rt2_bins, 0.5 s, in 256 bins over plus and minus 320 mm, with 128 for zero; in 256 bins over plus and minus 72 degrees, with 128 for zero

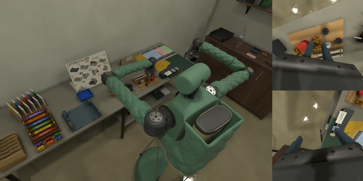R 489 -551 1108, 0 0 -100, 83 56 0, 110. L 673 -222 887, -1 1 -100, 43 90 0, 29. Base. Camera -277 705 2052, 53 -44 -72, -55 -83 9

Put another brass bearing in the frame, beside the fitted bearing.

0 128 128 128 128 128 128 0 128 126 121 128 127 126 187 128 128 128
